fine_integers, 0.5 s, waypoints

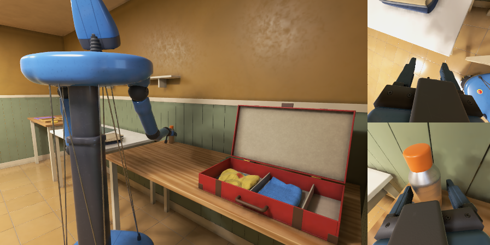R 815 -301 887, 93 -10 -34, -10 -99 0, 82. L 468 349 920, 52 17 -84, -40 -81 -42, 60. Base. Camera -1042 -577 1308, 98 8 -16, 8 -100 0
81526,-30086,88720,25261,-1312,17645,8152,46788,34943,91958,-26361,7404,-6712,5957,0,0,0

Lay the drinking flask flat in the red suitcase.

82493,-30144,88715,25228,-1301,17678,8152,46779,34949,91946,-26363,7404,-6713,5957,-2,-8,-1
